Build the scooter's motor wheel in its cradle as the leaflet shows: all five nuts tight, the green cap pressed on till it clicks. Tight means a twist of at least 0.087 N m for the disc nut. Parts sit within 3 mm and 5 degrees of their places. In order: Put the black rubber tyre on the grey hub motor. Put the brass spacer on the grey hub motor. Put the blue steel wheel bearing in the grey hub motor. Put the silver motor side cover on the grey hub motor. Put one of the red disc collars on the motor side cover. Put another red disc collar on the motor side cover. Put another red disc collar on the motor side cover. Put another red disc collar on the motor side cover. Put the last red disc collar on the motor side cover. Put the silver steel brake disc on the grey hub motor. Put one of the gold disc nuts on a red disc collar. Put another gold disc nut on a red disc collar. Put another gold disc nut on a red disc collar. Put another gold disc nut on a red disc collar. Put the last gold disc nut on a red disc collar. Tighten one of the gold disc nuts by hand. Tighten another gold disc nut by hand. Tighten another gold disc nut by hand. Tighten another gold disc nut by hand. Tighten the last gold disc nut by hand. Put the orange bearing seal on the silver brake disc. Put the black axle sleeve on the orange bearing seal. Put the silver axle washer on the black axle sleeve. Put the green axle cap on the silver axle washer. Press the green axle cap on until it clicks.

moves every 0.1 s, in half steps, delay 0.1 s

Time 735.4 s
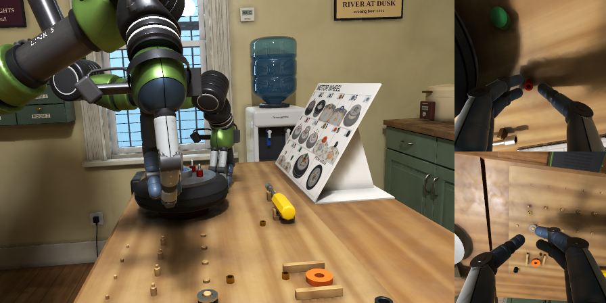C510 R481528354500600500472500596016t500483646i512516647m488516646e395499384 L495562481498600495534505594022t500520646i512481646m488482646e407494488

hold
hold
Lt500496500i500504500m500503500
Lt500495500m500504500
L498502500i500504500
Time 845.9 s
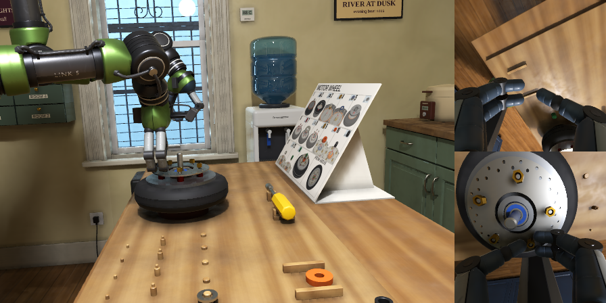C510 R463543442501600499523499403010t500486629i512513631m488513631e391484388 L465528538500600500591500459016t500517629i512484631m488485631e379484497

R496498499500354502500
R496496499501388504500t500501500
hold
R496498499499472502500
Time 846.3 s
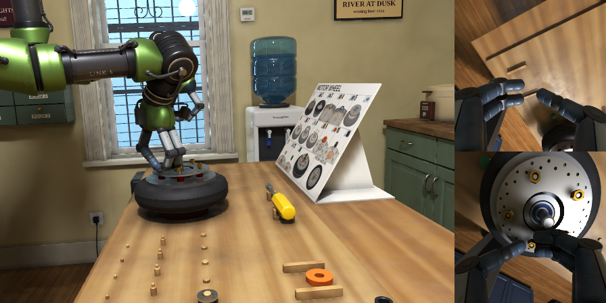C510 R463543442501600501583500444009t500486629i512512631m488512631e401483393 L465528539500600500591500459016t500517629i512484631m488485631e379484497

hold
hold
hold
R500500498t500505500i500495500m500495500
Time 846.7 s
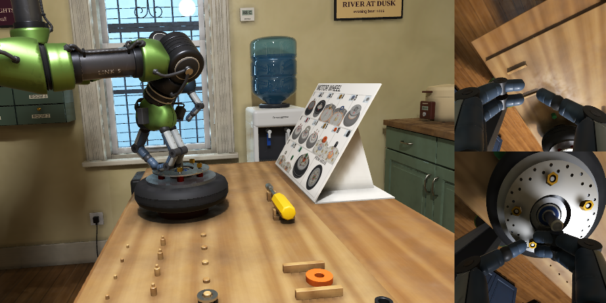C510 R463543442500600500587500450009t500487629i512512631m488512631e401483394 L465528539500600500591500459016t500517629i512484631m488485631e379484497

R499502496
Rt500505500i500495500m500495500
R499502496t500499500i500495500m500495500
R500504498t500502498i500498498m500499498
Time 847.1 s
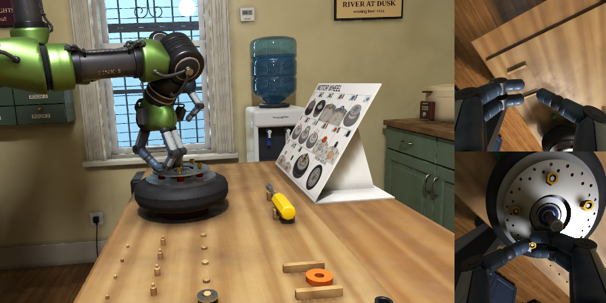C510 R463543442500600500587500450000t500490630i512507631m488507631e401483394 L465528539500600500591500459016t500517629i512484631m488485631e379484497

R500504498500508500500t500505496i500497497m500498497
R500504498500546500500t500508496i500496497m500497497
R500502498500592500500
R501502498500628500500
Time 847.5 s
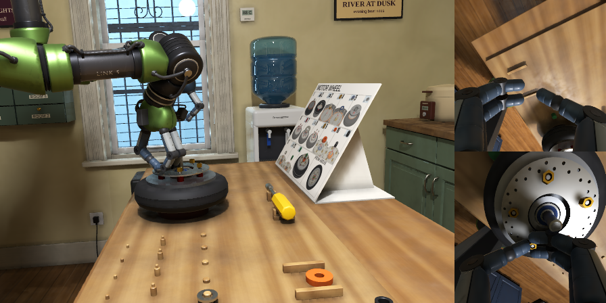C510 R463544442500600499575500434000t500492628i512505629m488506629e399483392 L465528539500600500591500459016t500517629i512484631m488485631e379484497

R501502498502644500500
R503502497502648500500
R503502497501650498500
R503502495501648498500
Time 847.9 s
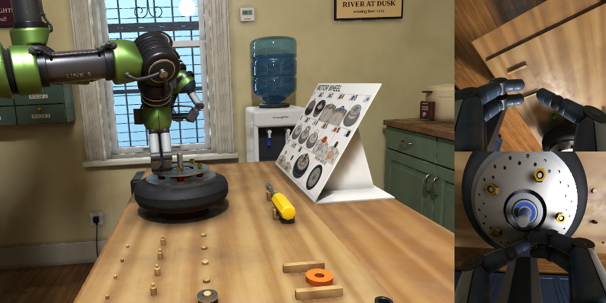C510 R463544443499600499504499400000t500492628i512505629m488506629e388484387 L465528539500600500591500459016t500517629i512484631m488485631e379484497

R503500495501642498500
R501500496503604497500
hold
R499500496503524497500
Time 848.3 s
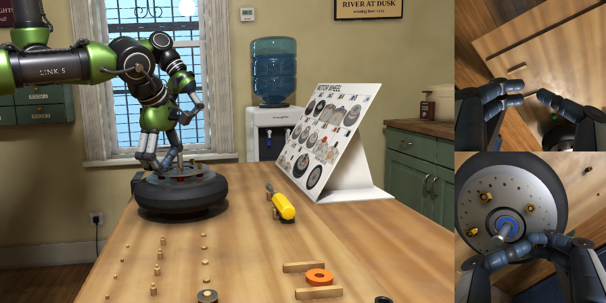C510 R464544443499600500444499417000t500493628i512505629m488506629e381484383 L465528539500600500591500459016t500517629i512484631m488485631e379484497

hold
hold
hold
R497496495t500504498i500498499m500498499
R497494495500494500500t500500499i500502500m500501500
